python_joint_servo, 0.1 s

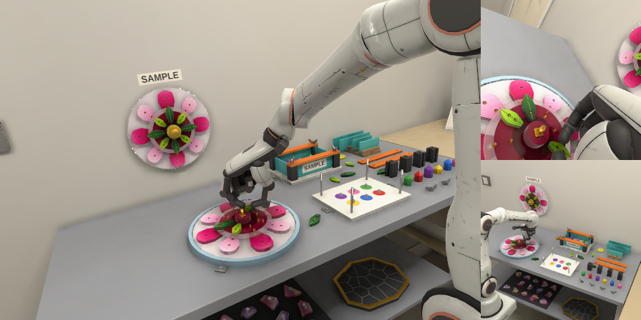R joints 4 3 115 27 53 -91, 571 84 35, -1 0 -100, 67 74 -1, 4, tips 25 49 155, 26 84 157, 9 64 89, -14 60 80, -31 59 73. Torso joints 364. Base. Camera -64 338 426, 88 -34 -34, -39 -91 -11
arm.servo_j([0.066, 0.054, 2.005, 0.478, 0.921, -1.583])
arm.gripper.move(0.004)
arm.move_thumb(0.025, 0.049, 0.155)
arm.move_index(0.026, 0.084, 0.157)
arm.move_middle(0.009, 0.064, 0.089)
arm.move_ring(-0.014, 0.060, 0.080)
arm.move_little(-0.031, 0.059, 0.073)
torso.move(0.364)
base.move(0.000, 0.000, 0.000)

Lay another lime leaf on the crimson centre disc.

arm.servo_j([0.066, 0.052, 2.004, 0.475, 0.924, -1.581])
arm.gripper.move(0.003)
arm.move_thumb(0.025, 0.048, 0.155)
arm.move_index(0.026, 0.085, 0.157)
arm.move_ring(-0.014, 0.059, 0.080)
arm.move_little(-0.030, 0.059, 0.073)
